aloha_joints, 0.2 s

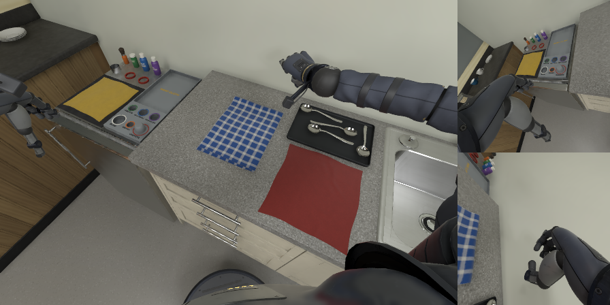R joints 76 64 -91 96 10 -35 51, 684 -378 193, 55 -35 -76, 82 38 42, 12, tips 17 28 106, 18 66 108, 6 44 74, -10 40 66, -21 39 60. L joints 45 55 -23 117 54 -95 35, 526 311 265, 0 0 -100, -100 0 0, 96, tips 15 12 123, 21 -106 124, 4 -106 125, -13 -107 122, -28 -104 102. Torso joints 825. Base. Head -14 54. Camera 121 -18 616, 57 -14 -81, -24 -97 0
[0.783, 0.964, -0.403, 2.045, 0.937, -1.656, 0.614, 1.00, 0.015, 0.012, 0.123, 0.021, -0.106, 0.124, 0.004, -0.106, 0.125, -0.013, -0.107, 0.122, -0.028, -0.104, 0.102, 1.333, 1.113, -1.596, 1.676, 0.170, -0.616, 0.898, 0.12, 0.017, 0.028, 0.106, 0.018, 0.066, 0.108, 0.006, 0.044, 0.074, -0.010, 0.040, 0.066, -0.021, 0.039, 0.060, 0.825, 0.000, 0.000, 0.000, -0.243, 0.944]

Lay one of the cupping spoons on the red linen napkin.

[0.784, 0.964, -0.403, 2.044, 0.938, -1.657, 0.614, 1.00, 0.015, 0.012, 0.123, 0.021, -0.106, 0.124, 0.004, -0.106, 0.125, -0.013, -0.107, 0.122, -0.028, -0.104, 0.102, 1.309, 1.139, -1.623, 1.654, 0.343, -0.818, 1.107, 0.12, 0.017, 0.029, 0.105, 0.018, 0.066, 0.108, 0.006, 0.044, 0.074, -0.010, 0.040, 0.066, -0.021, 0.039, 0.060, 0.824, 0.000, 0.000, 0.000, -0.242, 0.944]
